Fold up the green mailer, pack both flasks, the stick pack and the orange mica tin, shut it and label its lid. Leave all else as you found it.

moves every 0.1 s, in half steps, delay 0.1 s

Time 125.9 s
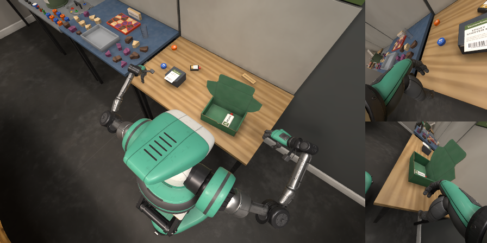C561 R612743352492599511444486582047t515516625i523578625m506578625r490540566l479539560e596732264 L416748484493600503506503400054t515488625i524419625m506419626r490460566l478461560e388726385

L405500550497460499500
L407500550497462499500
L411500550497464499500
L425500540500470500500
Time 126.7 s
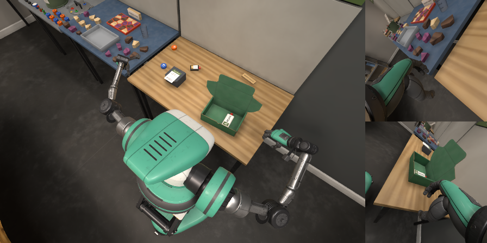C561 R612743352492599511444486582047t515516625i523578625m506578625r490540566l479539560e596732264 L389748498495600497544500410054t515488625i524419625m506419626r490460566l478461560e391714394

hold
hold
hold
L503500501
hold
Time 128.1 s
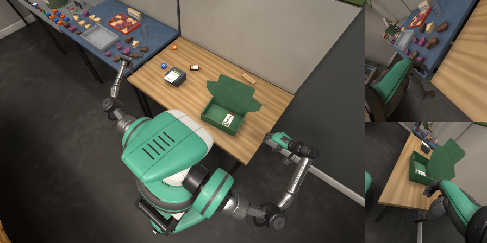C561 R612743346493599512449486585047t515516625i523578625m506578625r490540566l479539560e589732257 L398748505495600498538500408054t515488625i524419625m506419626r490460566l478461560e394714402

B497520451
B496523444
B496525438
B496527432
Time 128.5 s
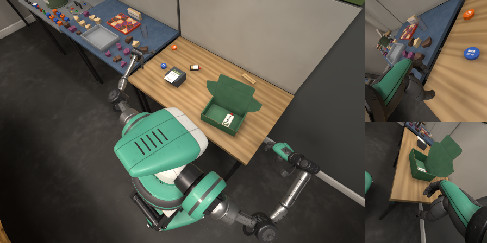C561 R610743330494599513462486592047t515516625i523578625m506578625r490540566l479539560e573732245 L421748518495600499524500403054t515488625i524419625m506419626r490460566l478461560e403714418

B496529427
B496531423
B495533419
B495534416
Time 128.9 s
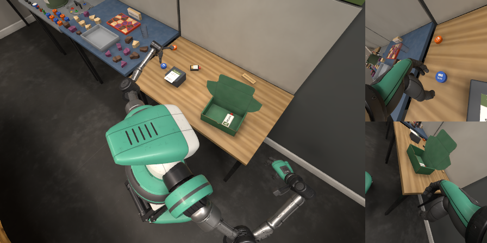C561 R603743308497599514482486597047t515516625i523578625m506578625r490540566l479539560e548732232 L458748532494600500503500400054t515488625i524419625m506419626r490460566l478461560e420714438

B495535414
B496535413
B496536413
B496535413
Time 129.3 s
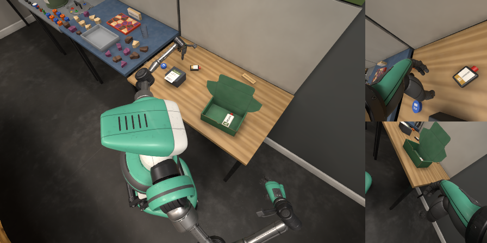C561 R588743284501599514507486599047t515516625i523578625m506578625r490540566l479539560e516732225 L504748537495600501479500402054t515488625i524419625m506419626r490460566l478461560e444714456

B495535414
B495534416
B495533419
B496531422
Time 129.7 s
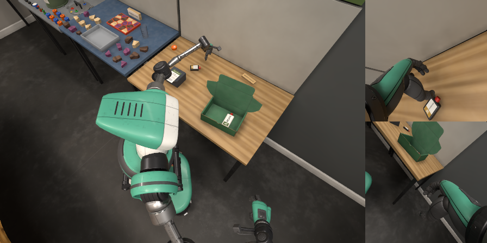C561 R571743267504599513528486595047t515516625i523578625m506578625r490540566l479539560e492732224 L543748532495600502458500409054t515488625i524419625m506419626r490460566l478461560e464714465

B496530426
B496528431
B496525437
B496522444
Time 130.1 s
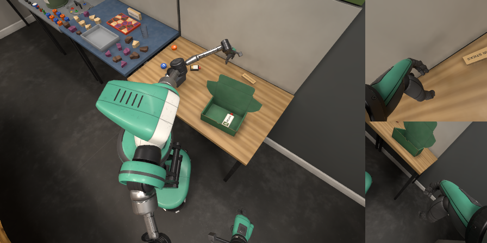C561 R549743254507599512550486586047t515516625i523578625m506578625r490540566l479539560e459732231 L585748518495600503438500422054t515488625i524419625m506419626r490460566l478461560e494714471

B496520451
B497518457
B498515464
B498511473
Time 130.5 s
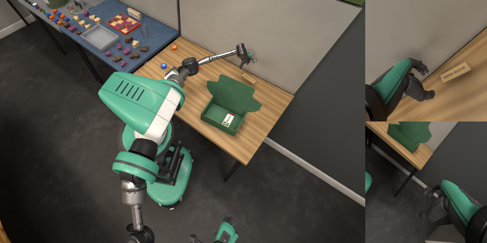C561 R535743248508599511561486578047t515516625i523578625m506578625r490540566l479539560e444732238 L607748505496600504427500431054t515488625i524419625m506419626r490460566l478461560e509714471

B498507481
B499504489
hold
hold
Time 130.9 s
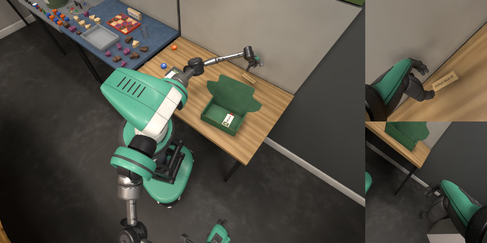C561 R530743246509599511565486575047t515516625i523578625m506578625r490540566l479539560e440732240 L614748499496600504424500435054t515488625i524419625m506419626r490460566l478461560e514714471

hold
hold
hold
L507542496
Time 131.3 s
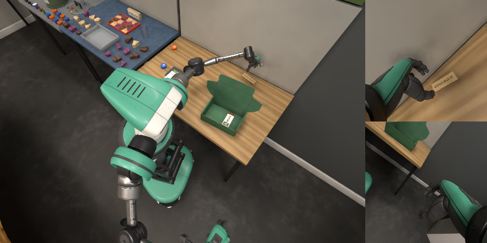C561 R530743246509599511565486575047t515516625i523578625m506578625r490540566l479539560e440732240 L614748499496600504424500435054t515488625i524419625m506419626r490460566l478461560e513714471

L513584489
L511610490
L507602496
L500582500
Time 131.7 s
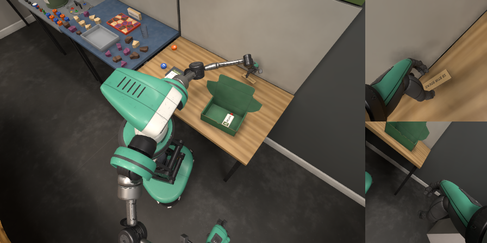C561 R530743246509599511565486575047t515516625i523578625m506578625r490540566l479539560e440732240 L616767498496600504424499435054t515488625i524419625m506419626r490460566l478461560e515722467

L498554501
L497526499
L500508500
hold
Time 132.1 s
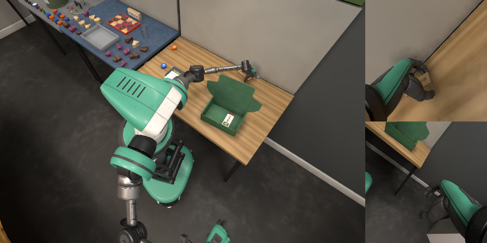C561 R530743246509599511565486575047t515516625i523578625m506578625r490540566l479539560e440732240 L616774498497600504424500435054t515488625i524419625m506419626r490460566l478461560e515725466

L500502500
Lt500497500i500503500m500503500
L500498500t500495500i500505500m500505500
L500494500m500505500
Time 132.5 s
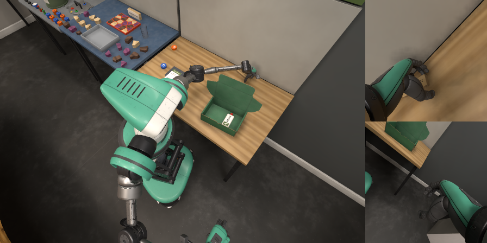C561 R530743246509599511565486575047t515516625i523578625m506578625r490540566l479539560e440732240 L616774498497600504424500435050t515486625i524421625m506421626r490460566l478461560e515725466

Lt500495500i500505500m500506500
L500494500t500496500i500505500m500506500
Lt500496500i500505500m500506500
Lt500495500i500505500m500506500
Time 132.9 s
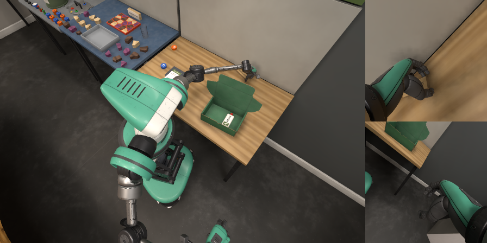C561 R530743246509599511565486575047t515516625i523578625m506578625r490540566l479539560e440732240 L616773498496600504424500435038t515481625i524428625m506429626r490460566l478461560e515725466

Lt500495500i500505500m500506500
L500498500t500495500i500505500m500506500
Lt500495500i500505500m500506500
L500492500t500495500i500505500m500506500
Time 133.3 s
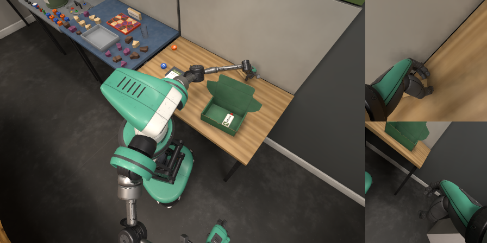C561 R530743246509599511565486575047t515516625i523578625m506578625r490540566l479539560e440732240 L616773498496600504424500435025t515475625i524434625m506436626r490460566l478461560e515725466

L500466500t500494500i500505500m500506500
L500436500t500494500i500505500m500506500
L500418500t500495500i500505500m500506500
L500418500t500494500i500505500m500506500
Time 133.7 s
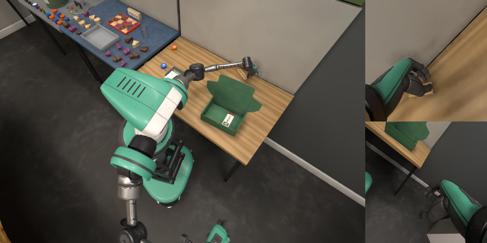C561 R530743246509599511565486575047t515516625i523578625m506578625r490540566l479539560e440732240 L616765498496600504424500435013t515469625i524439626m506443626r490460566l478461560e515722467

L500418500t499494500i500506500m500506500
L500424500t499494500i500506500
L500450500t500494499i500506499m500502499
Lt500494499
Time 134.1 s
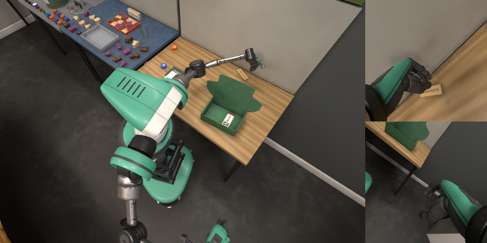C561 R530743246509599511565486575047t515516625i523578625m506578625r490540566l479539560e440732240 L616749498497600504424500435000t515462625i524446626m506449626r490460566l478461560e516717469

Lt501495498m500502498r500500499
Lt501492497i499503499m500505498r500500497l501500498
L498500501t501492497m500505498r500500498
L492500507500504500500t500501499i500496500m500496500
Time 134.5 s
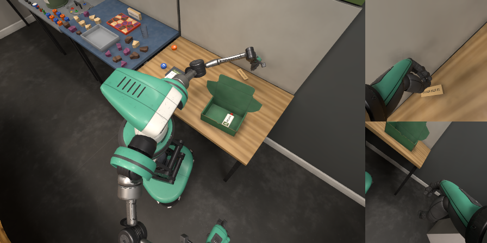C561 R530743246509599511565486575047t515516625i523578625m506578625r490540566l479539560e440732240 L616748498496600504424500435000t515458624i524449625m506450625r490460564l479461558e516716469

L485498513500510500500t500517501i503481502m501482501r500500501l500500501e478488516
L482498516500514500500t500526502i502472502m500470502r500500502l500500502e475486519
L484498514500516500500t500526501i500477500m500478500e478490516
L484500514498516501500i498487499m499485499e480500511
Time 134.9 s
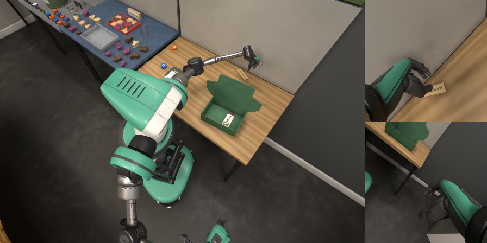C561 R530743246509599511565486575047t515516625i523578625m506578625r490540566l479539560e440732240 L613748500497600504420500440034t515477625i526427627m507428627r490460565l479461559e513714471

L482498514498514501500e481510506
L482500516500514500500e482518504
L482500516500514500500e482518502
L482500516500514500500
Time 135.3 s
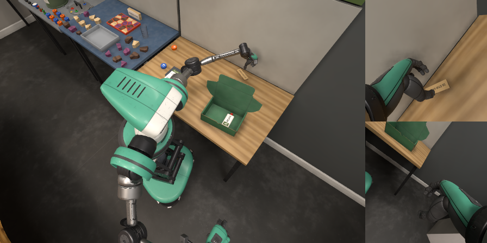C561 R530743246509599511565486575047t515516625i523578625m506578625r490540566l479539560e440732240 L610748504497600504413500451053t515487624i524419626m506418625r490460566l479461560e508717473

L482498516500514500500
L489500510
L495500504
hold
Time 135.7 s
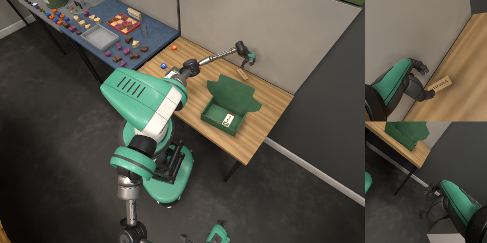C561 R530743246509599511565486575047t515516625i523578625m506578625r490540566l479539560e440732240 L607748506498600504410500456053t515487624i524419626m506418625r490460566l479461560e506719473

hold
L498542501
L497584503
L497612503
L499604503
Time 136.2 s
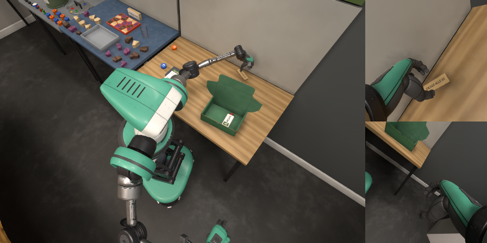C561 R530743246509599511565486575047t515516625i523578625m506578625r490540566l479539560e440732240 L607762506498600504410500456053t515487624i524419626m506418625r490460566l479461560e505724472

L498582501
L500554500
L500526500
hold
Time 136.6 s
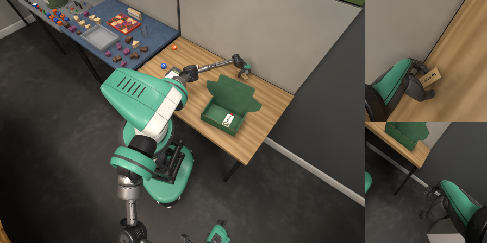C561 R530743246509599511565486575047t515516625i523578625m506578625r490540566l479539560e440732240 L607774506498600504410500456053t515487624i524419626m506418625r490460566l479461560e505728470

hold
hold
L500498500t500495500i500503500m500503500
L500494500t500493500i500505500m500505500
L500492500m500505500
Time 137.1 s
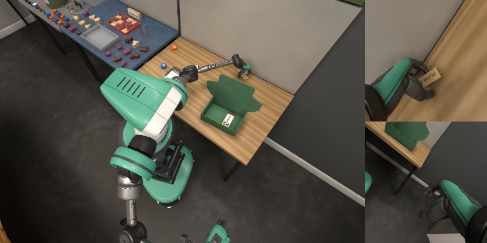C561 R530743246509599511565486575047t515516625i523578625m506578625r490540566l479539560e440732240 L607774506498600505410500456050t515485624i524420626m506420625r490460566l479461560e505729470

Lt500496500i500506500m500505500
Lt500496500i500506500m500505500
Li500507500m500505500
Lt499496500i500507500m500505500
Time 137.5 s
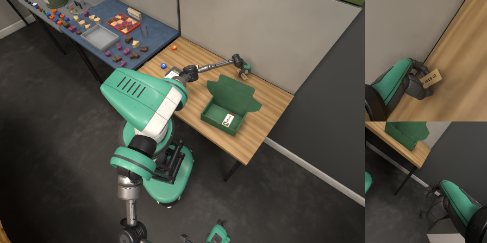C561 R530743246509599511565486575047t515516625i523578625m506578625r490540566l479539560e440732240 L607773506498600505410500456035t516478624i524429626m506427625r490460566l479461560e505728470

Lt499496500i500507500m500505500
Lt500501500i500501499m500505500
L500492500t501495499i499503499m500501499
L500466500t501490498i499505499m500502499r500500498l500500498
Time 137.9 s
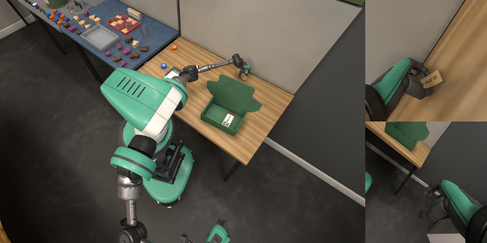C561 R530743246509599511565486575047t515516625i523578625m506578625r490540566l479539560e440732240 L607773506498600505410500456033t515480625i524432625m506431626r490460566l479461560e505728470

L500436500t501485497i499506499m500503498r500500497
L500418500t501487497i499507498l501500497
L500416500i499508498m500506498r500500497e504464513
L500418500r500500497l501499497
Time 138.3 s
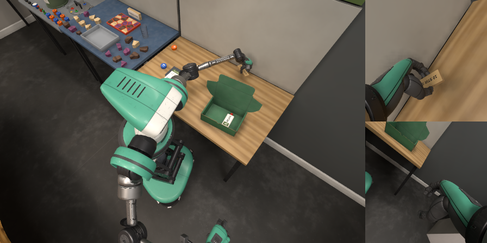C561 R530743246509599511565486575047t515516625i523578625m506578625r490540566l479539560e440732240 L607758506498600505410500456031t515477624i524432626m506430625r490460563l479461557e505723472

L500424500r500500497
L499450498
Lm500505499r500500497l500500498
L500498500
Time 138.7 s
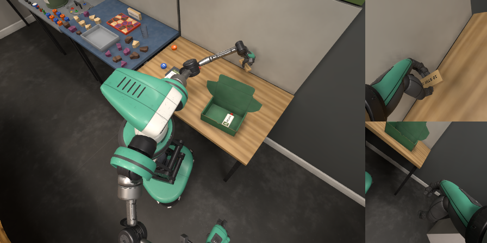C561 R530743246509599511565486575047t515516625i523578625m506578625r490540566l479539560e440732240 L607748506498600505410500456031t515478624i524432626m506431625r490460560l479460554e506719473

hold
Lr499499498l500499498
B494500500
B484501500
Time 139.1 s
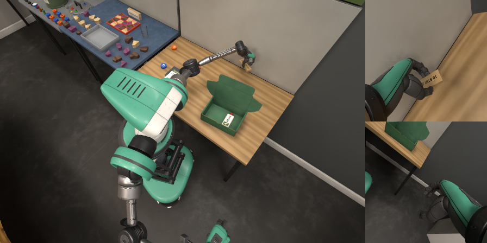C561 R530744246509599511565486575047t515516625i523578625m506578625r490540566l479539560e439732240 L607748506498600505410500456031t515477624i524432626m506431625r490459557l479459552e506719473

Lr500498499l500499499 B472502501
B462502501
B452502501
B444503501
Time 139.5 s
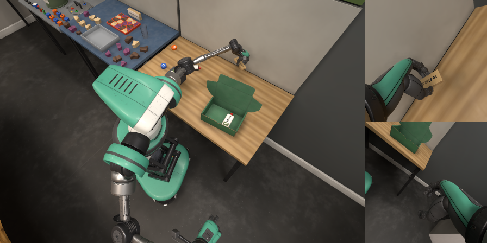C561 R516743253509599511565486575047t515516625i523578625m506578625r490540566l479539560e426732246 L593748513498600505410500456031t515477624i524432626m506431625r490457556l478458551e492719479

B438503502
B433503502
B431504502
B430504501
